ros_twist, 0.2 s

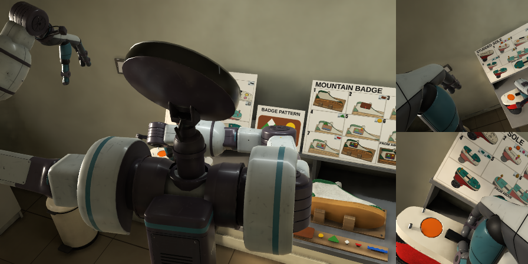R 620 268 199, 10 1 -100, 97 -24 9, 3, tips 25 41 133, 27 72 135, 9 56 79. L 453 521 682, 0 0 -100, -100 0 0, 119, tips 21 14 152, 30 -130 154, 6 -130 154. Base. Camera -634 -244 1216, 79 26 -56, 24 -97 -10

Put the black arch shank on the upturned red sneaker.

right_twist: {linear: {x: -0.001, y: 0.001, z: 0.010}, angular: {x: 0.00, y: 0.00, z: 0.00}}
right_gripper: {position: 0.000}
right_thumb: {thumb_x: 0.000, thumb_y: 0.000, thumb_z: 0.000}
right_index: {index_x: 0.000, index_y: 0.000, index_z: 0.000}
right_middle: {middle_x: 0.000, middle_y: 0.000, middle_z: 0.000}
left_twist: {linear: {x: 0.000, y: 0.000, z: 0.000}, angular: {x: 0.00, y: 0.00, z: 0.00}}
left_gripper: {position: 0.119}
left_thumb: {thumb_x: 0.000, thumb_y: 0.000, thumb_z: 0.000}
left_index: {index_x: 0.000, index_y: 0.000, index_z: 0.000}
left_middle: {middle_x: 0.000, middle_y: 0.000, middle_z: 0.000}
cmd_vel: {linear: {x: 0.000, y: 0.000}, angular: {z: 0.00}}
